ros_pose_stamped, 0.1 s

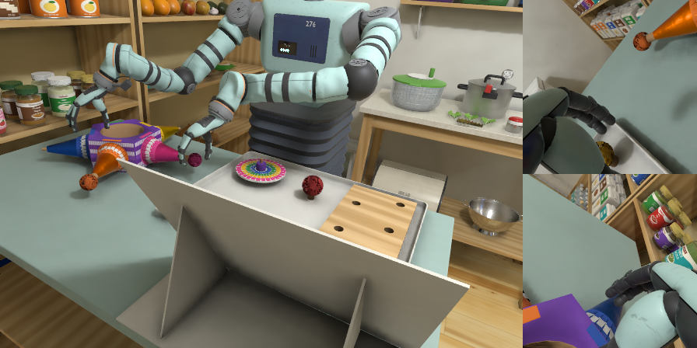R 588 -371 116, 0 0 -100, 85 -53 0, 65, tips 13 0 105, 18 78 106, 3 78 105. L 540 -44 96, 11 -6 -99, -96 24 -12, 59, tips 12 -3 104, 18 -75 106, 3 -75 105. Base. Camera 1159 483 470, -78 -43 -45, -50 86 6
right_pose: {position: {x: 0.5877, y: -0.3709, z: 0.1161}, orientation: {x: -0.876, y: -0.482, z: 0.001, w: 0.000}}
right_gripper: {position: 0.0651}
right_thumb: {thumb_x: 0.0130, thumb_y: 0.0002, thumb_z: 0.1046}
right_index: {index_x: 0.0175, index_y: 0.0782, index_z: 0.1057}
right_middle: {middle_x: 0.0030, middle_y: 0.0778, middle_z: 0.1052}
left_pose: {position: {x: 0.5401, y: -0.0436, z: 0.0962}, orientation: {x: -0.614, y: 0.787, z: -0.055, w: 0.025}}
left_gripper: {position: 0.0594}
left_thumb: {thumb_x: 0.0123, thumb_y: -0.0031, thumb_z: 0.1044}
left_index: {index_x: 0.0182, index_y: -0.0752, index_z: 0.1056}
left_middle: {middle_x: 0.0033, middle_y: -0.0750, middle_z: 0.1054}
base: {forward: 0.0000, left: 0.0000, turn_left: 0.000}

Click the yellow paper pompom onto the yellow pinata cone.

right_pose: {position: {x: 0.5909, y: -0.3610, z: 0.1151}, orientation: {x: -0.833, y: -0.553, z: 0.001, w: 0.001}}
right_gripper: {position: 0.0652}
right_thumb: {thumb_x: 0.0131, thumb_y: 0.0003, thumb_z: 0.1046}
right_index: {index_x: 0.0175, index_y: 0.0784, index_z: 0.1056}
right_middle: {middle_x: 0.0030, middle_y: 0.0780, middle_z: 0.1053}
left_pose: {position: {x: 0.5524, y: -0.0387, z: 0.0996}, orientation: {x: -0.582, y: 0.809, z: -0.016, w: 0.083}}
left_gripper: {position: 0.0595}
left_thumb: {thumb_x: 0.0121, thumb_y: -0.0039, thumb_z: 0.1043}
left_index: {index_x: 0.0181, index_y: -0.0754, index_z: 0.1056}
left_middle: {middle_x: 0.0033, middle_y: -0.0749, middle_z: 0.1054}
